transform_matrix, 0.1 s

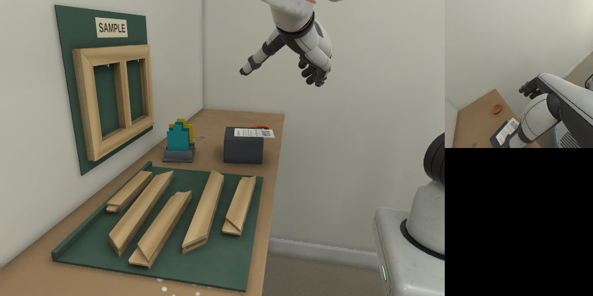R 460 -69 1074, 53 -58 -62, -73 -68 2, 136, tips 21 -15 175, 30 148 177, 6 149 178, -18 150 173, -40 147 146. Base. Camera 349 688 1148, 29 -89 -35, -95 -31 2
matrix: 0.429 -0.734 0.527 0.460 -0.445 -0.679 -0.584 -0.069 0.786 0.016 -0.618 1.074; gripper: 0.136; thumb: 0.021 -0.015 0.175; index: 0.030 0.148 0.177; middle: 0.006 0.149 0.178; ring: -0.018 0.150 0.173; little: -0.040 0.147 0.146
base: 0.000 0.000 0.000

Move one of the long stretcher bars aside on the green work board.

matrix: 0.428 -0.734 0.527 0.458 -0.446 -0.679 -0.583 -0.068 0.786 0.015 -0.618 1.074
base: -0.032 0.026 0.002
